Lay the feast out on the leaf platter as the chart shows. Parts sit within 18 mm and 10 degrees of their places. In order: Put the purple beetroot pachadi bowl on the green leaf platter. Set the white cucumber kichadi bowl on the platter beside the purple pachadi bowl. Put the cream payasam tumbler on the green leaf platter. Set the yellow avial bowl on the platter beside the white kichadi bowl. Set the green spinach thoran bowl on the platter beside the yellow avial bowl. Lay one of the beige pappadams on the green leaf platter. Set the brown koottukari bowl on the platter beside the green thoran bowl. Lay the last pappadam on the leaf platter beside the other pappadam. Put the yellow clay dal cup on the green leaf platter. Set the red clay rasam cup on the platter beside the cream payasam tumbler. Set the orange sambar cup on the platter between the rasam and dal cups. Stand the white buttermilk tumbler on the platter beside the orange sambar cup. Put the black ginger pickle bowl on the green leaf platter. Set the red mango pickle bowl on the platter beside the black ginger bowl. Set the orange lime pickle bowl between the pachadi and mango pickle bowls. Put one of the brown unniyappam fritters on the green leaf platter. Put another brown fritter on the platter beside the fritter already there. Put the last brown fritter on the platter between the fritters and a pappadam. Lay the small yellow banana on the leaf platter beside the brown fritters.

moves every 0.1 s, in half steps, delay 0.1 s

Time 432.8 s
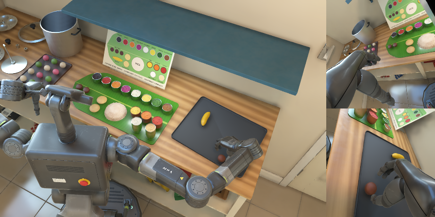C553 R579810416499600502446498584052t515513625i524580625m506580625r490541566l478539560e536761349 L376745442500600500494500400096t515512623i521394624m504394625r487393622l472396602e299716437

R501530502
R501538502t500503500i500497500m500498500
R498536501t500509500i500492500m500492500
R498526501t500512500i500488500m500488500
R498512501t500511500i500489500m500488500
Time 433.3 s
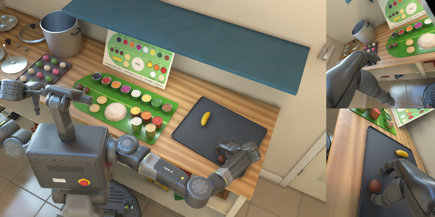C553 R579818416499600502446498584047t515516625i524577625m506578625r490541566l478539560e536763350 L376745442500600500494500400096t515512623i521394624m504394625r487393622l472396602e299716437

Rt500503500i500498500m500499500l500500499
Rt501504498i499498499m500500499r500500497l501500497
Rt501508498i499496499m500498499
hold
Rt500505500r500500497l500501498
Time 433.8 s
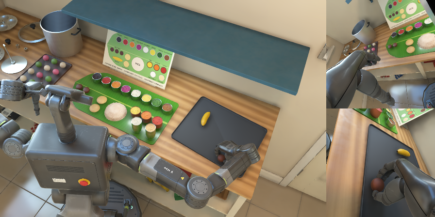C553 R579820415499600502446498584031t515524624i524570625m506570625r490541564l479539558e536763350 L376745442500600500494500400096t515512623i521394624m504394625r487393622l472396602e299716437

hold
Rl500501498
R499494503r499501498
R499488503
R496476502
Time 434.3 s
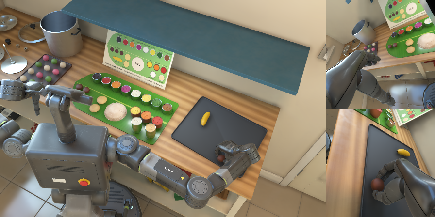C553 R579820415499600502446498584029t515525625i523569625m506569625r490541561l479540555e536763350 L376745442500600500494500400096t515512623i521394624m504394625r487393622l472396602e299716437

R496468502t501506499m500498500l500501499
R498464501
R499466503i500496500
R498478501i500496499
hold
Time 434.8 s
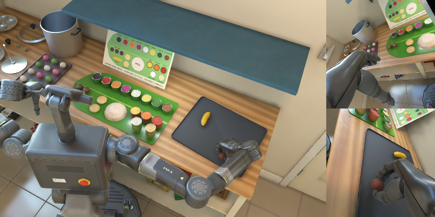C553 R579813415499600502446498584028t515525625i524569626m506568625r490541559l478541554e536761349 L376745442500600500494500400096t515512623i521394624m504394625r487393622l472396602e299716437

hold
hold
R493496508
R485494515500502500500
R469492530499504498500
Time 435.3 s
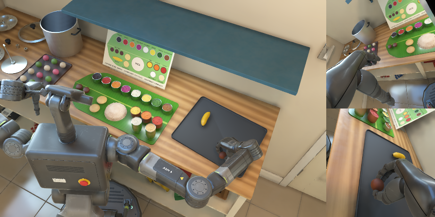C553 R579812416499600502446498584028t515525625i524568625m506568625r490541559l478541554e536761349 L376745442500600500494500400096t515512623i521394624m504394625r487393622l472396602e299716437

R452490546499506498500
R432486564500508500500
R421486572500510500500
R412486577500510500500
R410484578500510500500
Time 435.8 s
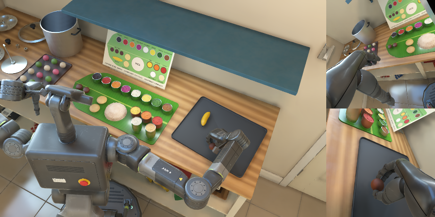C553 R566810428500600501451499587028t515526625i524568625m506568625r490541559l478541554e535759348 L376745442500600500494500400096t515512623i521394624m504394625r487393622l472396602e299716437

R409482576501510502500
R411482575501512502500
R408484574500512500500
R405484573500510500500t500506499m500497499r500500499
R404484570500510500500e524492544
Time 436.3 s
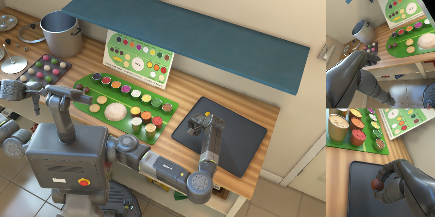C553 R543806448500600501459499591027t515526625i524568625m506568625r490541559l478541554e537755352 L376745442500600500494500400096t515512623i521394624m504394625r487393622l472396602e299716437

R404486570503512501500e526498552
R403488568503512501500
R402490566501512502500
R401494565500512500500
R401496565500512500500
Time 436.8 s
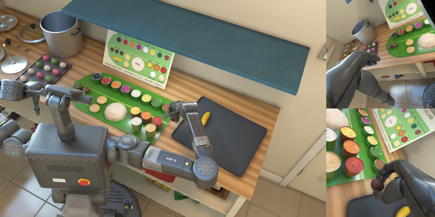C553 R519803465500600501468499595027t514526625i524568625m506567625r490541559l478541554e544754367 L376745442500600500494500400096t515512623i521394624m504394625r487393622l472396602e299715437

R399498561500510500500
R398498559501512502500
R398498559501512502500
R397498557500512500500
R398496555500512500500e475540647
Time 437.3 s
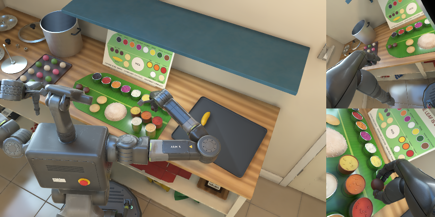C553 R493803481500600501477499597027t514526625i524568625m506567625r490541559l478541554e550763398 L376745442500600500494500400096t515512623i521394624m504394625r487393622l472396602e299716437

R395496554500510500500e459530647
R393498550500510500500
R392500549500510500500
R391498547502512499500
R392498544502512499500
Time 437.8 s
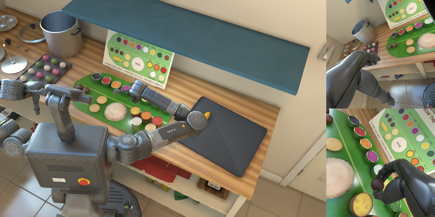C553 R469803494500600501486499599027t514526625i524568625m506567625r490541559l478541554e539772435 L376746443500600500494500400096t515512623i521394624m504394625r487393622l472396602e299715437

R391498542500510500500e405504606
R391498542500510500500e402498593
R390502541502510499500t502506499e399500582
R391508538503510501500e392504569
R394520534501510502500e393508555
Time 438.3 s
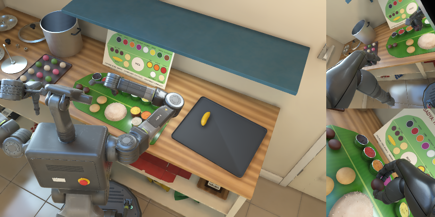C553 R439803508500600501497499600027t515526625i524568625m506567625r490541559l478541554e514774462 L375746443500600500494500400096t515512623i521394624m504394625r487393622l472396602e299715437

R397530532500510500500e397512544
R404540529500508500500e403518534
R419546523503508501500e417522522
R442548515
R464542508501504502500
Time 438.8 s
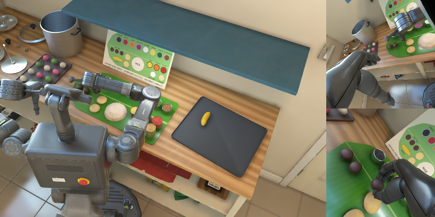C553 R415810516501600500505500600027t516526625i524568625m506567625r490541559l478541554e488777473 L375746443500600500494500400096t515512623i521394624m504394625r487393622l472396602e299716437

R486532503
R497522499t500504499i500498500m500498499
R502512499t500501500i500499500m500499500
R502504499t500499500i500501500m500501500
Rt500499500m500502500
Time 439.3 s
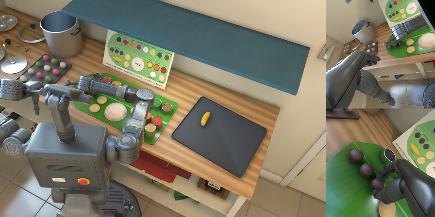C553 R408820518500600501507499600027t515526625i524568625m506567625r490541559l478541554e483781474 L375746443500600500494500400096t515512623i521394624m504394625r487393622l472396602e300715437

Rt500498500i500502500m500503500
Rt500498500i500503500m500503500
Rt500494500i500506500m500506500r500500501l500500501
Rt500491500i500509500m500508500r500499504l501499503
Rt500493500i500506500r500499505l501498503
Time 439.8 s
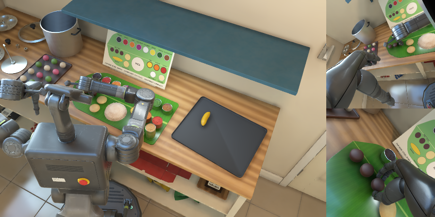C553 R408820518500600501507499600035t515522625i524572625m506571625r490541559l478541554e483782474 L375746443500600500494500400096t515512623i521394624m504394625r487393622l472396602e299716437

R503496496r500499505l501499503
R503496494r500500502l500499502
R504496495r500500502l500500502
Rl500500502
hold
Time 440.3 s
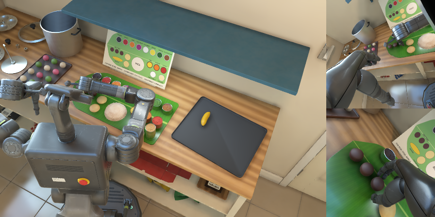C553 R408820517500600501507499600048t515515625i524578625m506578625r490540564l479539558e484782473 L375746443500600500494500400096t515512623i521394624m504394625r487393622l472396602e299715437

Rr500500501
R501496497
R503488496
R505478497
R516464496500496500500
R532454492500492500500
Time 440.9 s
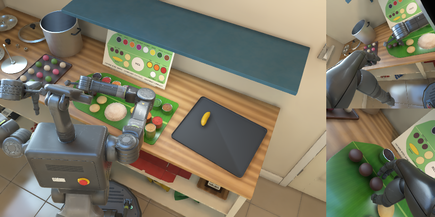C553 R408819517500600501507499600048t515515625i524578625m506578625r490540566l478539560e484781474 L375746443500600500494500400096t515512623i521394624m504394625r487393622l472396602e299715437

R559448484500488500500e562472489
R581450477500484500500e588472478
R599458472500480500500
R607472470500478500500
R611484470500476500500
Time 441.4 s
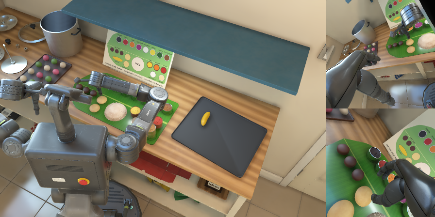C553 R424807513500600501495499600048t515515625i524578625m506578625r490540566l478539560e501775469 L375746443500600500494500400096t515512623i521394624m504394625r487393622l472396602e299715437

R613494469500476500500
R611498470500476500500e608494410
R613498469500476500500e601488401
R611498470500476500500e591486395
R611500470497476499500
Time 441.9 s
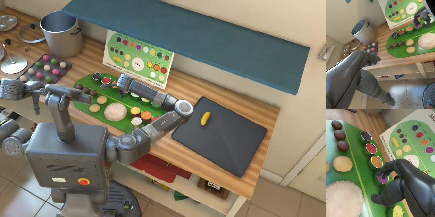C553 R453805505500600502474498596048t515515625i524578625m506578625r490540566l478539560e530774448 L375746443500600500494500400096t515512623i521394624m504394625r487393622l472396602e299715437

R611498470498476501500
R612498472500476500500
R611498470500476500500
R611500470500476500500
R611502470500476500500
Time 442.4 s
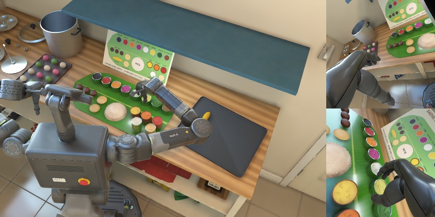C553 R482805497499600501454499589048t515515625i524578625m506578625r490540566l478539560e546770419 L376746443500600500494500400096t515512623i521394624m504394625r487393622l472396602e299716437

R612504472499476498500
R610504473499476498500
R609504471500476500500
R609506471500474500500
R609506471500474500500
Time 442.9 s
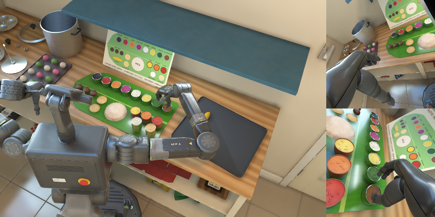C553 R511806489499600501437498577048t515515625i524578625m506578625r490540566l478539560e550764398 L376746442500600500494500400096t515512623i521394624m504394625r487393622l472396602e299716437

R609506471499476498500
R609506471501476497500
R607506472501474497500
R607506472499474498500
R604506474499476498500
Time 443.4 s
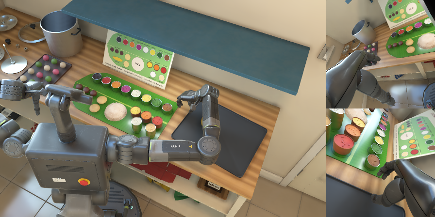C553 R539808482499600501421498562048t515515625i524578625m506578625r490540566l478539560e550762393 L376745442500600500494500400096t515512623i521394624m504394625r487393622l472396602e299715437

R598506475499478498500
R580504480499482498500
R558502485499486498500
R534500491499492498500
R514500497
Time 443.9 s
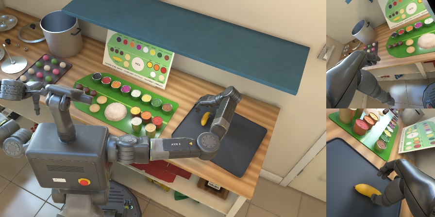C553 R562810475498600501412498547048t515515625i524578625m506578625r490540566l478539560e550765400 L376745442500600500494500400096t515512623i521394624m504394625r487393622l472396602e299716437

hold
hold
hold
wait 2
R496498500
R494498501
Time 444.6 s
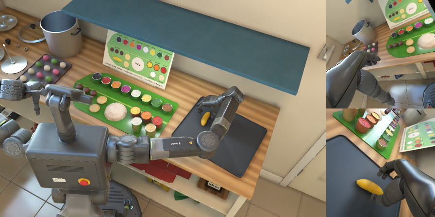C553 R564810475499600501411499546048t515515625i524578625m506578625r490540566l478539560e550766402 L376746442500600500494500400096t515512623i521394624m504394625r487393622l472396602e299716437

hold
hold
hold
R500508500t500501500
R499520503
R499532503
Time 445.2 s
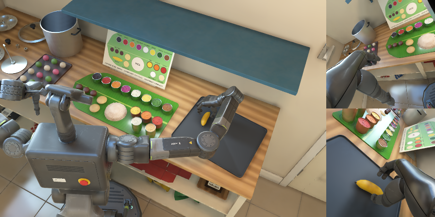C553 R564811475499600501411499546048t515515625i524578625m506578625r490540566l478539560e550766402 L376746442500600500494500400096t515512623i521394624m504394625r487393622l472396602e299716437

R498538501t500503499i500497500m500498500
R497536499t500509499i500492500m500492500
R498526501t500512500i500488500m500489501
R498512501t500511500i500489500m500489500
Rt500501500i499499500m500499500
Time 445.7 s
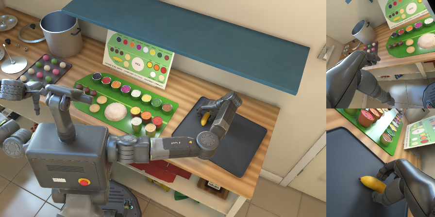C553 R564819475499600500411499546038t515521624i524573625m506573625r490540566l478539560e550767402 L376746443500600500494500400096t515512623i521394624m504394625r487393622l472396602e299716437

Rt500505499i499498499m500499499r500500497l501500498
hold
Rt500507499i500496499m500496499r500500497l501500497
Rr500500497l501500497
R497498499i500495500r500500497
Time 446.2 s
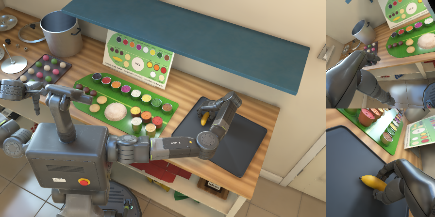C553 R564820476499600501411499546027t515526624i524568625m506568625r490540563l479539557e550767402 L376746442500600500494500400096t515512623i521394624m504394625r487393622l472396602e299716437

Rr500500497l500500498
R497494499r500500497l500500498
R498488501
R500476500
R498468501t501507498r500501499l500501499
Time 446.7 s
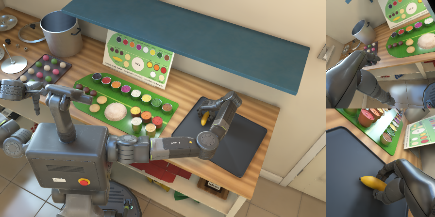C553 R564819475499600500411499546026t515526624i524567626m506568625r490540559l479539554e550767402 L376746443500600500494500400096t515512623i521394624m504394625r487393622l472396602e299716437

R497462499
R497464499
R500476500t501506499r500501499l500501499
R498490501
hold
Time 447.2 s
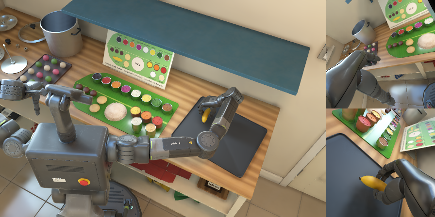C553 R564812475499600501411499546026t515526624i524567626m506568625r490541558l478541552e550766402 L376746442500600500494500400096t515512623i521394624m504394625r487393622l472396602e299716437

hold
R491496500500498500500
R483494502500494500500
R460490506500490500500
R436486512500484500500
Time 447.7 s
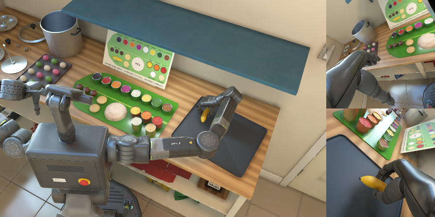C553 R562812476499600501410499544026t515526624i524567626m506567625r490541558l478541552e550766402 L376746442500600500494500400096t515512623i521394624m504394625r487393622l472396602e299716437

R412482513500478500500
R396480517500474500500
R387480518500472500500
R386480520501470502500
R388480519501470502500
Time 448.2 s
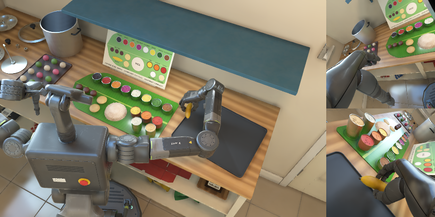C553 R538808480499600500403499523026t515526624i524567626m506567625r490541558l478541552e549766403 L376746442500600500494500400096t515512623i521394624m504394625r487393622l472396602e299716437

R387480518500472500500
R385482518500472500500
R385484518500472500500e485514560
R385488518499470503500e480514565
R388488519499472503500e474518571
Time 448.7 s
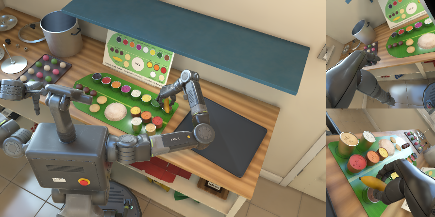C553 R511804485499600500400499500026t515526624i524567626m506567625r490541558l478541552e547771415 L376746443500600500494500400096t515512623i521394624m504394625r487393622l472396602e299715437

R387494518500472500500e468520576
R385494518500470500500e461518580
R385496518500470500500e454516584
R385496518501472502500e449514582
R387500518501472502500e441512581
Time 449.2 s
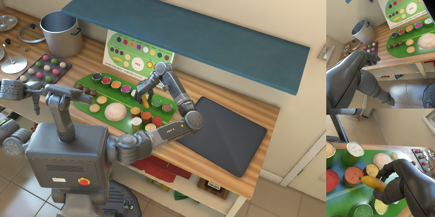C553 R479803491499600499404499471026t515526624i524567626m506567625r490541558l478541552e538775435 L376746443500600500494500400096t515512623i521394624m504394625r487393622l472396602e299715437

R387498518500472500500
R387498518500470500500
R385496518501470502500
R389498517501472502500
R389496517502472499500t502506499i499496499r499501500e406492566
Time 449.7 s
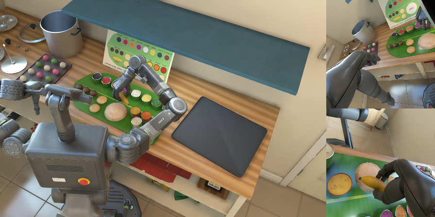C553 R450803496499600499415498448026t515526624i524567626m506567625r490541558l478541552e520778457 L375746443500600500494500400096t515512623i521394624m504394625r487393622l472396602e299715437

R386498516502472499500e399486561
R387498518501470502500e391486554
R389504517501472502500e386490545
R389508517501472502500e384478537
R390520516500472500500e380472530
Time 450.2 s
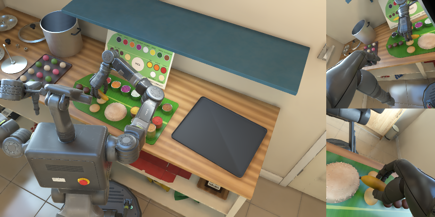C553 R421804502499600499431498428026t516526624i524567626m506567625r490542558l478541552e493775472 L375746443500600500494500400096t515512623i521394624m504394625r487393622l472396602e299715437

R395530515502472499500e376478519
R407542513503476501500e382486509
R420544511501478502500e391482499
R447544508501486502500e420484495
R469540505503492501500e447494494
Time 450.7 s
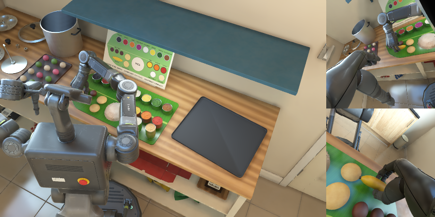C553 R396813506500600498449498414026t516526624i524567626m506567625r490542558l478541552e462770477 L375746443500600500494500400096t515512623i521394624m504394625r487393622l472396602e299715437

R488528504e476498497
R497522499t500505499i500497499m500499500e491502500
R502510499t500502500i500499500
R501502497t500499500i500501500m500501500
R501500497t500498500i500501500m500501500
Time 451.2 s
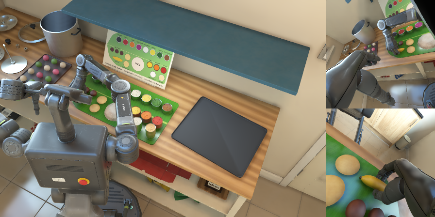C553 R393820507499600499451499413027t516526624i524567626m506567625r490542558l478541552e455769476 L375746443500600500494500400096t515512623i521394624m504394625r487393622l472396602e300715437

Rt500498500i500502500m500502500
Rt500498500i500503500m500503500
Rt500495500i500507500m500506500r500500501l500500501
Rt500494500i500508500m500507500r500500503
Rr500500504l501497503
